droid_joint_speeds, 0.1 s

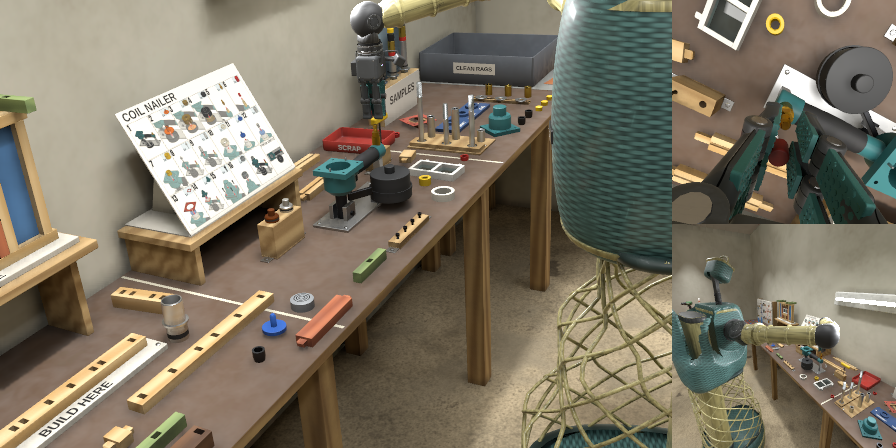R joints 132 78 44 113 96 82 -140, 615 -510 219, 0 0 -100, 15 99 1, 17. Torso joints 654. Base. Camera 275 1486 845, 21 -88 -42, -98 -19 -9

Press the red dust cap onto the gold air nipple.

[0.04, 0.13, -0.02, 0.16, -0.16, -0.01, 0.08, 1.00, 0.000, 0.000, 0.000, 0.00]
